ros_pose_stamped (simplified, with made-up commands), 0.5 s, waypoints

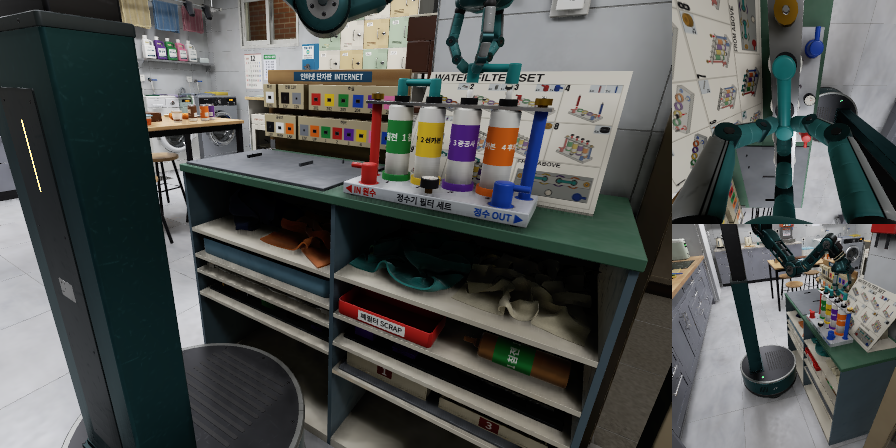R 401 -436 1028, 0 0 -100, -87 49 0, 15, tips 0 -16 152, 14 8 152, -13 8 152. Base. Camera -370 -635 983, 79 51 -35, 55 -83 2
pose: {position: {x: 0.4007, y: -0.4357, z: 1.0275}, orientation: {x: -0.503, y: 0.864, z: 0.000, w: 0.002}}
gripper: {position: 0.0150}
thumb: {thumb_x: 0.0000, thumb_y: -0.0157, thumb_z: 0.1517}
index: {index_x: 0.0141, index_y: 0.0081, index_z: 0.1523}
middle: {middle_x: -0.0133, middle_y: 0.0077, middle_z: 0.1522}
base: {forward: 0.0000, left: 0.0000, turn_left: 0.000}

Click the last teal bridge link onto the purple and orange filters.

pose: {position: {x: 0.4000, y: -0.4348, z: 1.0111}, orientation: {x: -0.500, y: 0.866, z: 0.011, w: 0.008}}
gripper: {position: 0.0000}
thumb: {thumb_x: 0.0000, thumb_y: 0.0022, thumb_z: 0.1417}
index: {index_x: -0.0093, index_y: -0.0055, index_z: 0.1360}
middle: {middle_x: 0.0100, middle_y: -0.0059, middle_z: 0.1360}
